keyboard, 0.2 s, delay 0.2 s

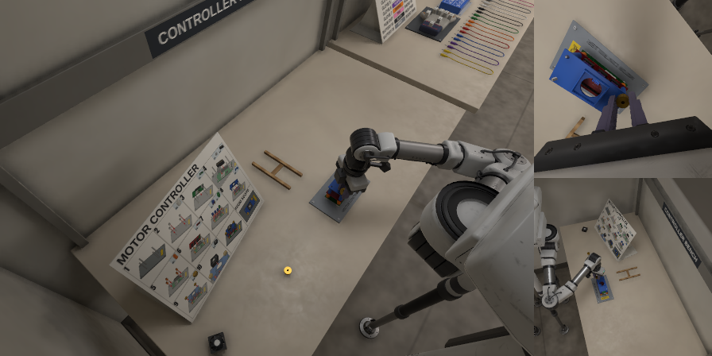R 257 806 502, 0 100 0, 24 0 -97, 21. Base. Camera 900, 2 83 56, 100 -2 0

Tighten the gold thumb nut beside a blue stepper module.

> z15
